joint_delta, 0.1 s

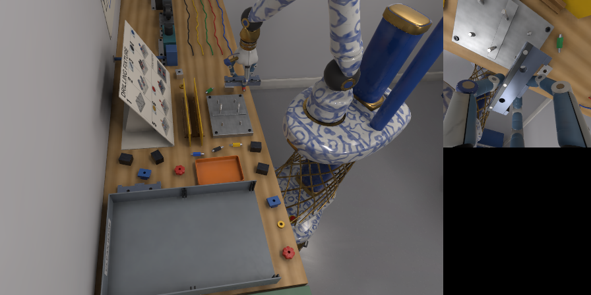R joints 22 16 -40 130 16 38 41, 232 -289 129, -1 -1 -100, -42 -91 1, 38, tips 0 -32 146, 21 13 145, -21 13 145. Torso joints 591. Base. Camera 858 433 910, -38 -48 -79, -84 54 7

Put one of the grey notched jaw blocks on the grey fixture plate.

R414482514517487495602485t500518494i487487493m511489494
